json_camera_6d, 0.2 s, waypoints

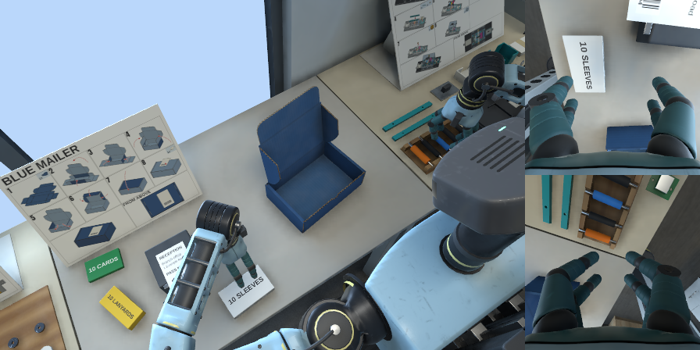R 488 -103 978, 5 52 85, 78 51 -36, 34, tips 19 -25 131, 19 25 131, -19 25 131, -19 -25 131. L -71 202 899, 6 53 85, -58 -67 46, 106, tips 18 61 131, 19 -61 131, -19 -61 131, -19 61 131. Base. Camera 1752, -6 -52 -85
{"right": {"position": [0.488, -0.103, 0.978], "rotation": [0.623, -0.685, 0.377, 0.781, 0.512, -0.358], "gripper": 0.034, "thumb": [0.019, -0.025, 0.131], "index": [0.019, 0.025, 0.131], "middle": [-0.019, 0.025, 0.131], "ring": [-0.019, -0.025, 0.131]}, "left": {"position": [-0.071, 0.202, 0.899], "rotation": [-0.815, 0.518, -0.261, -0.576, -0.673, 0.464], "gripper": 0.106, "thumb": [0.018, 0.061, 0.131], "index": [0.019, -0.061, 0.131], "middle": [-0.019, -0.061, 0.131], "ring": [-0.019, 0.061, 0.131]}, "base": [0.000, 0.000, 0.000]}

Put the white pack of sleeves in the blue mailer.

{"right": {"position": [0.487, -0.104, 0.980], "rotation": [0.623, -0.685, 0.378, 0.781, 0.512, -0.358], "gripper": 0.035, "thumb": [0.019, -0.026, 0.131], "index": [0.019, 0.026, 0.131], "middle": [-0.019, 0.025, 0.131], "ring": [-0.019, -0.024, 0.131]}, "left": {"position": [-0.072, 0.202, 0.900], "rotation": [-0.815, 0.518, -0.260, -0.576, -0.673, 0.464], "gripper": 0.106, "thumb": [0.018, 0.061, 0.131], "index": [0.019, -0.061, 0.131], "middle": [-0.019, -0.061, 0.131], "ring": [-0.019, 0.061, 0.131]}, "base": [-0.010, -0.001, 0.000]}
